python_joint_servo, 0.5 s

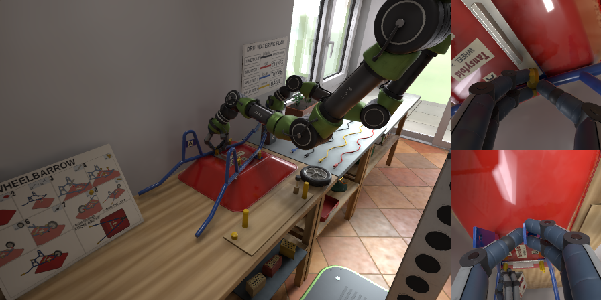R joints -6 12 94 14 -64 -167, 607 -86 175, 0 38 -93, -100 0 0, 0, tips 0 -8 145, 12 6 145, -12 6 145. L joints -10 26 70 -31 -69 -113, 690 158 135, 12 -12 -99, 65 76 -1, 3, tips 0 21 142, 12 -2 146, -12 4 145. Torso joints 717. Base. Camera -59 967 730, 58 -66 -48, -75 -66 1
right.servo_j([-0.111, 0.218, 1.641, 0.247, -1.109, -2.917])
right.gripper.move(0.000)
right.move_thumb(0.000, -0.008, 0.145)
right.move_index(0.012, 0.006, 0.145)
right.move_middle(-0.012, 0.006, 0.145)
left.servo_j([-0.166, 0.455, 1.220, -0.537, -1.206, -1.976])
left.gripper.move(0.003)
left.move_thumb(0.000, 0.021, 0.142)
left.move_index(0.012, -0.002, 0.146)
left.move_middle(-0.012, 0.004, 0.145)
torso.move(0.717)
base.move(0.000, 0.000, 0.000)

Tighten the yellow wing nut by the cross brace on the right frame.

right.servo_j([-0.108, 0.218, 1.637, 0.246, -1.109, -2.920])
right.move_thumb(0.000, 0.018, 0.130)
right.move_index(0.012, -0.018, 0.131)
right.move_middle(-0.012, -0.019, 0.130)
left.servo_j([-0.096, 0.428, 1.262, -0.237, -1.015, -2.514])
left.gripper.move(0.000)
left.move_thumb(0.000, 0.002, 0.134)
left.move_index(0.012, 0.024, 0.130)
left.move_middle(-0.012, 0.024, 0.131)
